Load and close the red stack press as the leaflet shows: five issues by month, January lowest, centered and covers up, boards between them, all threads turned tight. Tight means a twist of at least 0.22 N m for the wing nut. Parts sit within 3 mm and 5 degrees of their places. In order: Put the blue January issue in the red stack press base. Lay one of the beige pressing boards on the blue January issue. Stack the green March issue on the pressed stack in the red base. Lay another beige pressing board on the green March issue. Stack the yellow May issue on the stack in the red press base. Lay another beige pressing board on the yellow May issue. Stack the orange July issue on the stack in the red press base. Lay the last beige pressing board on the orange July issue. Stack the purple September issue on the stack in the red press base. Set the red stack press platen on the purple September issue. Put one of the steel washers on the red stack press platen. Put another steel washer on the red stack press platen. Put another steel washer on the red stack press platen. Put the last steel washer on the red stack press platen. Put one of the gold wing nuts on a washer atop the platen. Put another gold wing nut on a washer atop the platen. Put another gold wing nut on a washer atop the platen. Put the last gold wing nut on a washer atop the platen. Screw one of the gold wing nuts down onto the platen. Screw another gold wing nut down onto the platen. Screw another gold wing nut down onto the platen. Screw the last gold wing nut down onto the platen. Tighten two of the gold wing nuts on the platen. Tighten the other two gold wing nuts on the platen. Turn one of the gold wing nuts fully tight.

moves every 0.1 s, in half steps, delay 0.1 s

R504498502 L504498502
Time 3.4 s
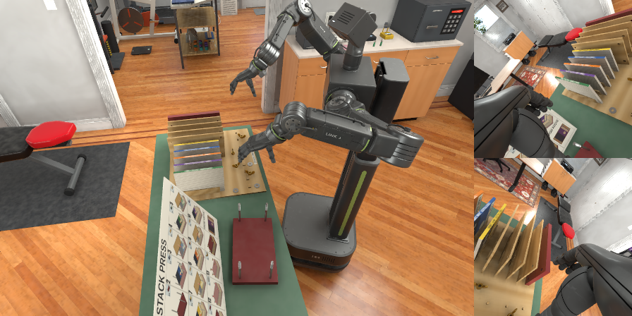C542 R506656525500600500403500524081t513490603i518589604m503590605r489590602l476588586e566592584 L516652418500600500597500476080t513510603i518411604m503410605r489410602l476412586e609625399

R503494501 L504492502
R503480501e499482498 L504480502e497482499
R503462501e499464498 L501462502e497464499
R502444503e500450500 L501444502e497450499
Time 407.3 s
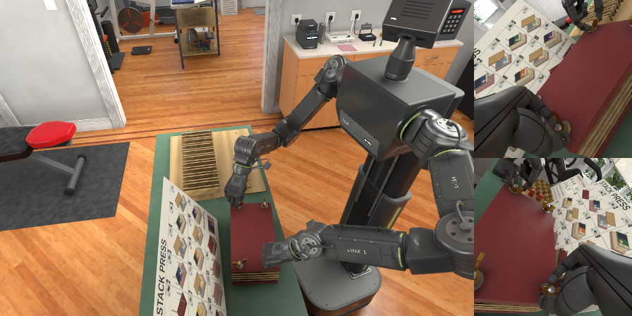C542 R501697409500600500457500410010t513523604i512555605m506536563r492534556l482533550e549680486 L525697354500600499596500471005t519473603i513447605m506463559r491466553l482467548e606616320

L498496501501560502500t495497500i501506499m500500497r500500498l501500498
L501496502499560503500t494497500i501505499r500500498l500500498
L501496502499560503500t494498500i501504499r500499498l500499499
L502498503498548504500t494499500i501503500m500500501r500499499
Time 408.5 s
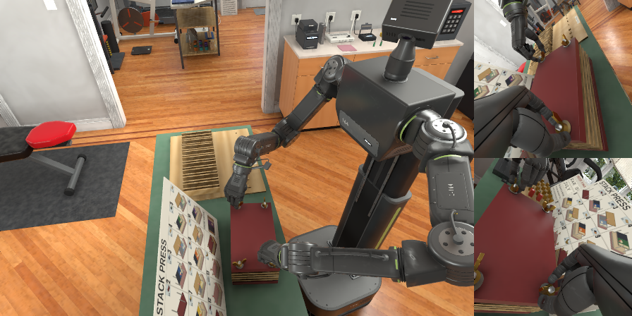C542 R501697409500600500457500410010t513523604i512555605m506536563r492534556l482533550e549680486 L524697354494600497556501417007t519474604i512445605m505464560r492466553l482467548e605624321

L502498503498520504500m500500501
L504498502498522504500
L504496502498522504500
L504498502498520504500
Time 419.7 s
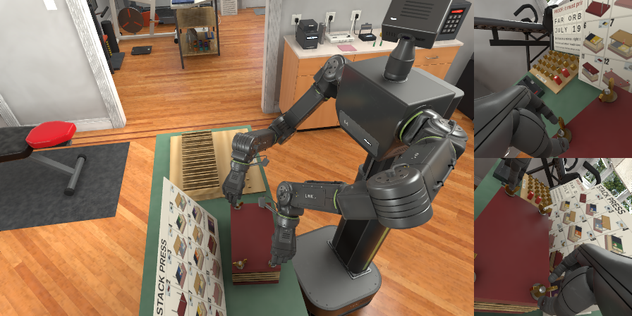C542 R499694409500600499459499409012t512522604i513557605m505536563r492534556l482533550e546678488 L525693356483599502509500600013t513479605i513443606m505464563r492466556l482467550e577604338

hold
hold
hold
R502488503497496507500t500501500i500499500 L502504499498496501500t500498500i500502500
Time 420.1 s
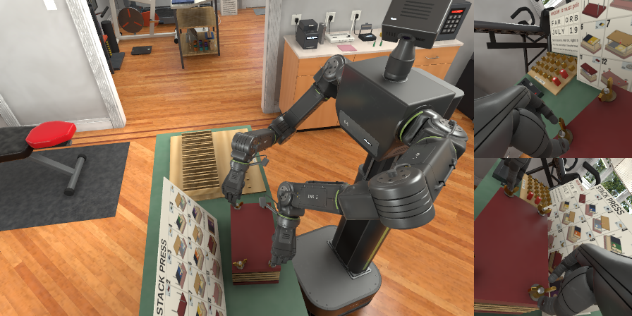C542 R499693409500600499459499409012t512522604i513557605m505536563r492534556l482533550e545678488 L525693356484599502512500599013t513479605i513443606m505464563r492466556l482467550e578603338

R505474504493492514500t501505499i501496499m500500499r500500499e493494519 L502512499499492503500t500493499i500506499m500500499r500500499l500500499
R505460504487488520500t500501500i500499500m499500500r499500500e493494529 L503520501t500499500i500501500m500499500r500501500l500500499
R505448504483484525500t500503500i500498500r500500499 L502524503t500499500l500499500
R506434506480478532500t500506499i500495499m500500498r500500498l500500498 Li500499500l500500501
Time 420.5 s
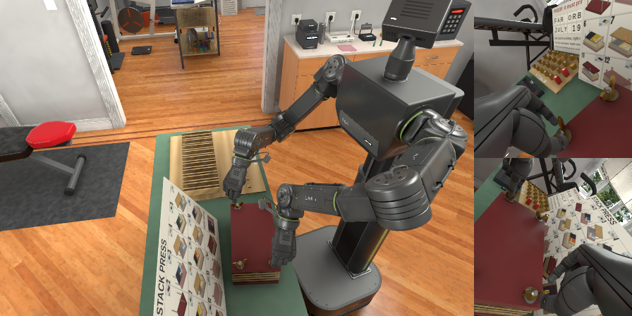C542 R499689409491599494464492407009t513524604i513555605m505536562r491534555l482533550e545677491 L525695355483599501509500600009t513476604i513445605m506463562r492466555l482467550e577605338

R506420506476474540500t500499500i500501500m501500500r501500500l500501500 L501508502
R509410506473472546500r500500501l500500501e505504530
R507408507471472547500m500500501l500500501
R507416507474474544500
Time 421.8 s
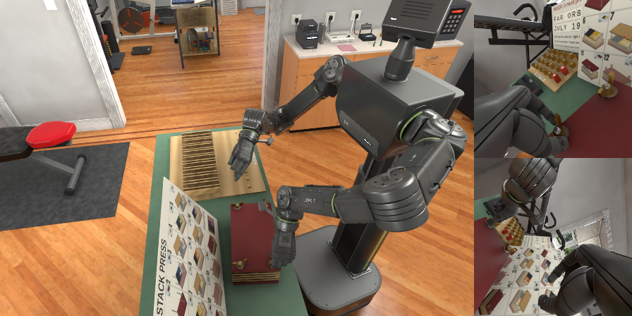C542 R499663409456582463501459409010t513523604i513556605m505536562r492534555l482533550e545677501 L525697356483599501509500600010t513477605i513444606m506463563r492467556l482467551e576606338

L499500503497554488500
L499498503497558488500m500501500e525500479
L498498501495560489500t499500500e534514471
L497498502495560489500e544526462
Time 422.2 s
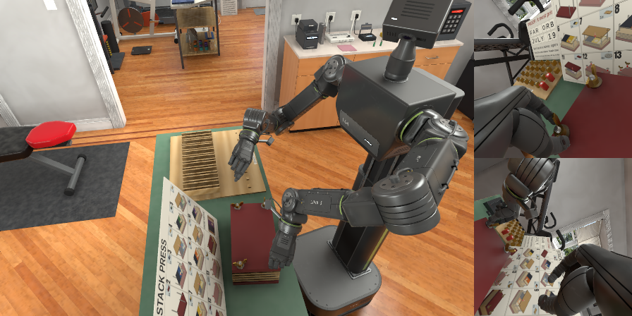C542 R499663409456582463501459409010t513523604i513556605m505536562r492534555l482533550e545677501 L526697355491600504539500592011t516477605i512443605m506463563r492467556l482467551e579605336

L495500503493562490500t495500500e544532464
L499500503500500500500t492499499i501504499e498500501
Lt491499499i501505499e483490514
Lt488499500
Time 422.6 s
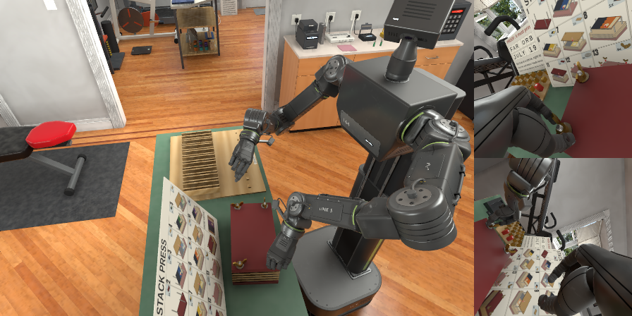C542 R499663408456582463501459409010t513523604i513556605m505536562r492534555l482533550e545677501 L526697355495600503555500584012t522478605i512443605m506464563r492467556l482467551e585609331

Lt488499500i501505500
L501498504t487498499
Lt487498499i501503500
L501498504501496502500t493494498i501507498m500500499r500499499l500500499
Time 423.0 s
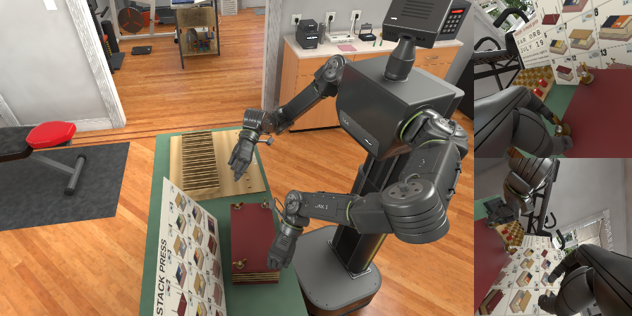C542 R499663409456582463501459409010t513523604i513556605m505536562r492534555l482533550e545677501 L526697355494600503549500587013t517479605i512443606m506464563r492467556l482467551e583607333

L499498506502486503500t496491498i502509498m500500498r500500498
L499496506503470508500i501507498l500500498
L497494507503454512500t497497499i501504499r500500499l500500499
L500484507503452512500t497502500i501500500m500500501r500500501l500500501
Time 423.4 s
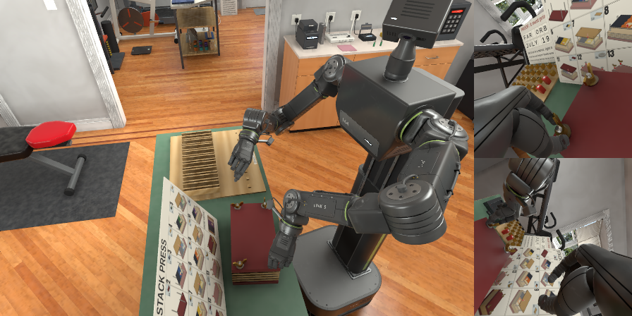C542 R499663409456582463501459409010t513523604i513556605m505536562r492534555l482533550e545677501 L525697355491600504539500592008t515475604i512444605m506464561r492467554l482467549e582608333

L503472505502458511500i500499500e491494508
L512454497502482506500t499510500i500493500
L526440485498508501500t499507500i500495500
L540432474496536498500t500507500i500494500
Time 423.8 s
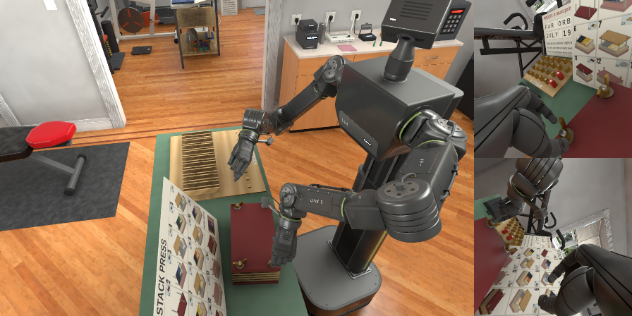C542 R499663409456582463501459409010t513523604i513556605m505536562r492534555l482533550e545677501 L526692355485599503521500598016t512480604i513440605m506464562r492467555l482467550e581608334

L552426466494554494500i500496500e600448452
L556424461495564492500t500505500i500495500e622452449
L557422463493568490500i500495500e643476448
L558424465493570490500t500505500e662512449
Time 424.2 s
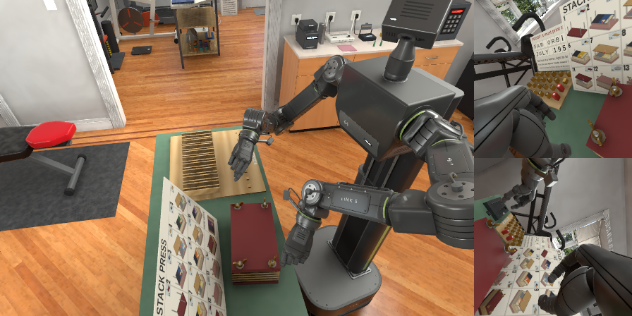C542 R499663409456582463501459409010t513523604i513556605m505536562r492534555l482533550e545677501 L534679349489599504550502587025t512486604i513434605m506464562r492467555l482467550e597599326

L556424466493572490500t500504500i500497500e668546457
L555424464492570491500t500505500i500496500e665562471
L557424463493568493500t500506500e648566489
L550432467494560494500i500496500e618556502
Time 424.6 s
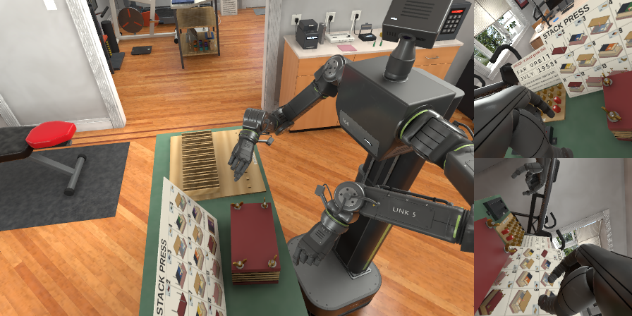C542 R499663409456582463501459409010t513523604i513556605m505536562r492534555l482533550e545677501 L544666343496600502581501559032t512492604i512430605m506464562r492467555l482467550e625604318

L539446475496548493500t500509500i500492500
L525466486497532495500t500512500i500487500
L511482495t501515499i501487499
Li501490498
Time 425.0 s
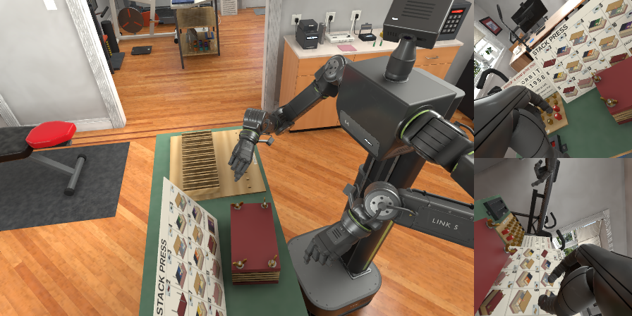C542 R499663409456582463501459409010t513523604i513556605m505536562r492534555l482533550e545677501 L550658338500600500594500535049t512503605i512418606m506464562r492467555l482467550e642612318

L503496501
hold
hold
R502500503 L502500503
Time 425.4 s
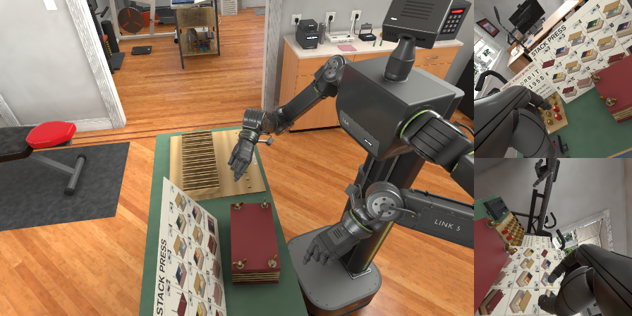C542 R499663409456582463501459409010t513523604i513556605m505536562r492534555l482533550e545677501 L551657338500600500594500534059t513511603i513414605m506464562r492467555l482467550e644612318

R502510503e500510500 L501510504e497512499
R502528503e500528500 L501528504e497528499
R501546502e500544500 L502546503e497544499
R501558502e503554501 L501556502e500552500
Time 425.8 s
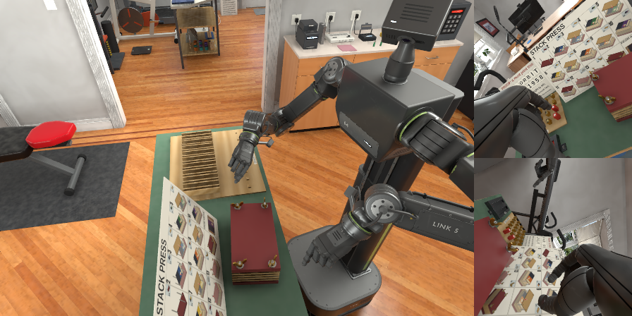C542 R499666409456582463501459409010t513523604i513556605m505536562r492534555l482533550e545678501 L551660338500600500594500534059t513511603i513414605m506464562r492467555l482467550e643614318

R499560503e503556501 L501560502e500554500
R501554504e502554499 L501554502e498552501
R502540503e495548496 L502540503e500550500
R502522503
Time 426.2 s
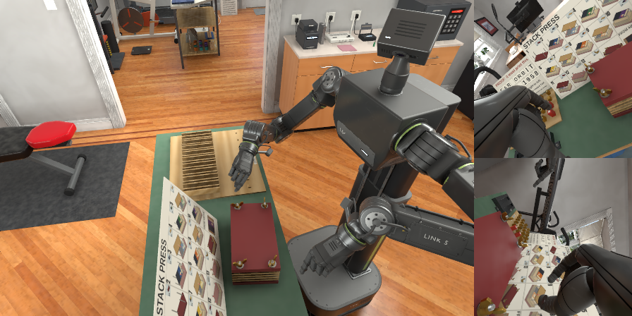C542 R499676409456582463501459409010t513523604i513556605m505536562r492534555l482533550e545688502 L551670338500600500594500534059t513511603i513414605m506464562r492467555l482467550e643623318

hold
hold
hold
R503500501
R510494493498494501500
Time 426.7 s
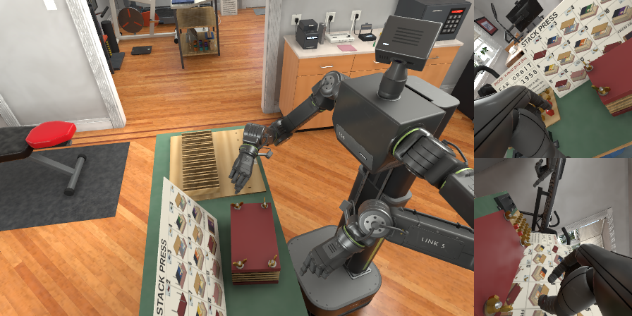C542 R499678409456582463501459409010t513523604i513556605m505536562r492534555l482533550e545692501 L551672338500600500594500534059t513511603i513414605m506464562r492467555l482467550e643628318

R527480475492482503500e487492494
R554458451483466504500e474482493
R586438430473450503500e462470489
R615420420465436501500e454458485
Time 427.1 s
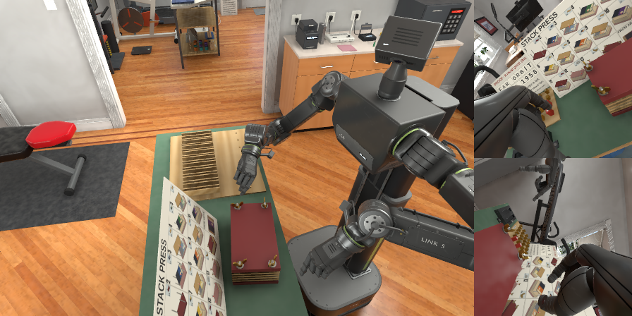C542 R505674403460579453513454412010t513523604i513556605m505536562r492534556l482533550e543690500 L551672338500600500594500534059t513511603i513414605m506464562r492467555l482467550e643628318

R637408420460428497500e447448485
R646400431457426492500e443438482
R643400448456430483500e441432483
R628404462459440474500e444428484
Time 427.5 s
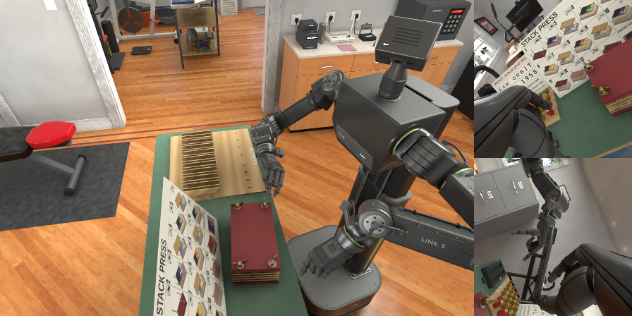C542 R528658388486565425545437437010t513523604i513556605m505536562r492534556l482533550e534682498 L551672338500600500594500534059t513511603i513414605m506464562r492467555l482467550e643628318

R604414473468454469500e450428485
R575428480475468466500e458430487
R548446483483482466500e466438491
R528462484490492471500e474448493
